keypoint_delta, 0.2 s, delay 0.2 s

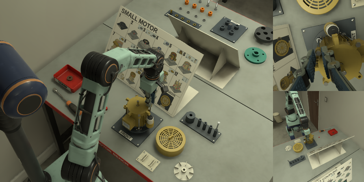R 76 1279 952, 0 100 0, -59 0 -80, 16. Base. Camera 1458, 1 78 62, 100 -1 0

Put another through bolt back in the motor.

R501500499467500511534500492 B500500500
